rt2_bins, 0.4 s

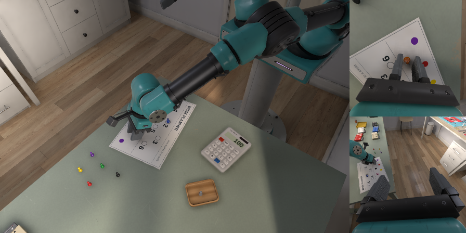R 501 -287 296, 93 -13 -34, -6 -98 20, 94. L 842 -34 27, 35 -11 -93, -29 -96 0, 24. Camera 1040 419 710, -40 -47 -79, -73 68 -4

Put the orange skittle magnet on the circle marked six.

0 128 128 128 128 128 128 0 128 128 128 128 128 130 231
